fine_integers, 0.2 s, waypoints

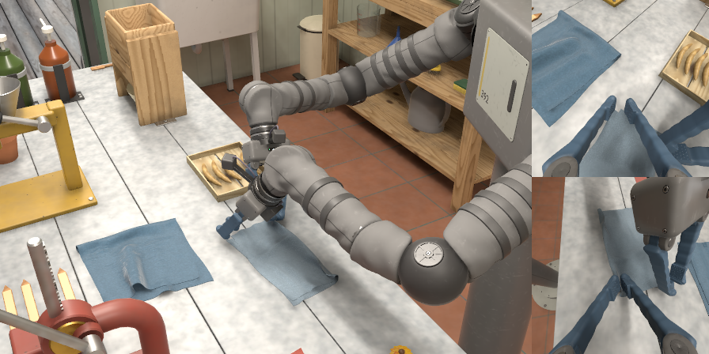R 539 -30 889, -3 63 -78, 92 33 23, 1. L 637 -1 890, 48 -39 -79, -63 -78 0, 18. Camera 640 1046 1701, -7 -83 -55, -99 10 -3
53854,-2956,88861,-14372,-22130,-7594,140,63737,-141,89008,26180,-9278,8991,1764

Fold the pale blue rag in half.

53838,-2973,88864,-14371,-22130,-7596,0,63737,-140,87907,26173,-9279,9003,1763
